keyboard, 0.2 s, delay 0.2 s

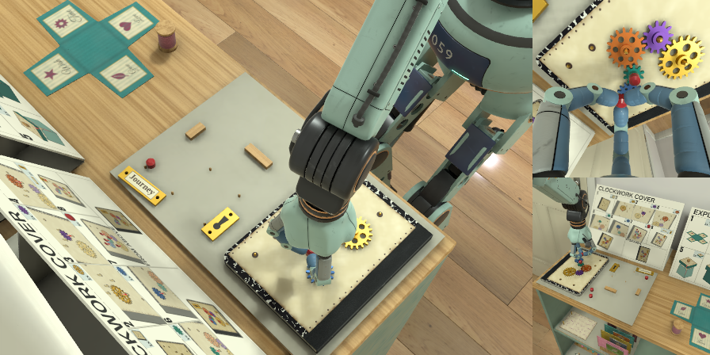R 87 855 391, -1 100 0, 94 1 -33, 9, tips 0 -12 132, 11 6 132, -11 6 132. Camera 1713, 3 86 51, 100 -3 0

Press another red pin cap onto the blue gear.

> d2 s1 x9
